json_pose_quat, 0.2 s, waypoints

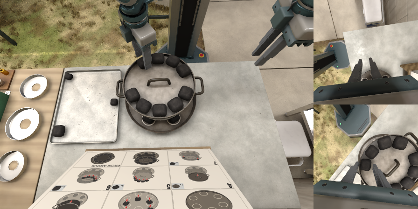R 479 -261 973, 0 0 -100, 85 53 0, 55. L 527 115 1025, 0 0 -100, 100 -1 0, 27. Camera 824 -205 1426, -34 -2 -94, 2 100 -3
{"right": {"position": [0.479, -0.261, 0.973], "rotation": [0.001, -0.487, -0.874, 0.001], "gripper": 0.055}, "left": {"position": [0.527, 0.115, 1.025], "rotation": [0.001, 0.710, 0.704, 0.001], "gripper": 0.027}}

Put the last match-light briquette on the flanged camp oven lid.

{"right": {"position": [0.497, -0.291, 1.005], "rotation": [0.002, -0.517, -0.856, 0.001]}}
